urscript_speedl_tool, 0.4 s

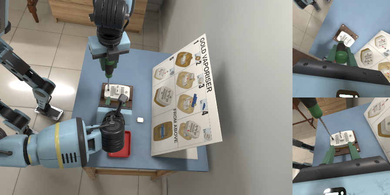R 5 664 332, 1 57 82, 100 1 -2, 42. L -29 538 401, 0 100 0, 93 0 37, 29. Camera 758, 16 87 47, 98 -18 0

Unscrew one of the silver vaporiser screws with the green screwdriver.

speedl(in_tool([0.000, 0.000, 0.000, 0.00, 0.00, 0.00]), a=5) # right
rq_move(157) # right
speedl(in_tool([-0.002, -0.006, 0.000, 0.00, 0.00, -2.19]), a=5) # left
rq_move(254) # left
